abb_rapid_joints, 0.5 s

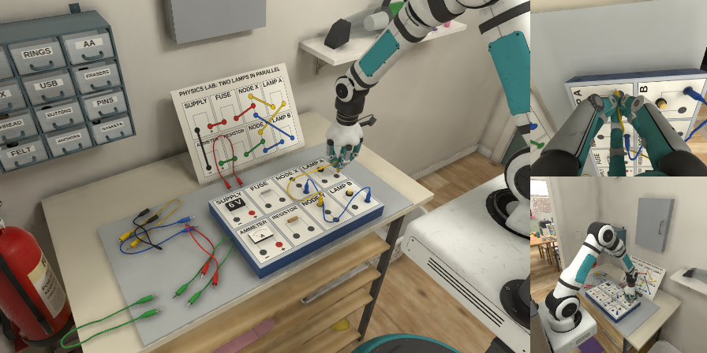R joints -3 33 113 -2 33 -118, 550 26 103, 2 -2 -100, -54 84 -2, 5, tips 0 -11 148, 7 -3 146, 5 7 148, -10 6 148, -10 -5 148. Torso joints 729. Base. Camera -129 710 811, 66 -41 -63, -52 -85 1
MoveAbsJ [-3.4,33.4,112.7,-1.8,33.0,-118.1], vmax, fine, tool0;
g_MoveTo 5.2;
Set_thumb [0.0,-11.4,147.9];
Set_index [6.8,-2.6,145.8];
Set_middle [4.7,7.2,147.5];
Set_ring [-9.9,6.4,148.1];
Set_little [-9.9,-4.8,147.7];
Set_torso [728.6];
Set_base [0.0,0.0,0.0];

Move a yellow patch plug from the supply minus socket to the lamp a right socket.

MoveAbsJ [-3.1,33.9,112.0,-3.1,32.8,-117.3], vmax, fine, tool0;
g_MoveTo 0.0;
Set_thumb [0.0,-6.1,144.7];
Set_index [-0.3,1.7,141.3];
Set_middle [-2.4,-3.4,140.2];
Set_ring [-1.1,-6.6,139.0];
Set_little [3.5,3.8,138.5];
Set_base [0.1,-0.1,0.0];
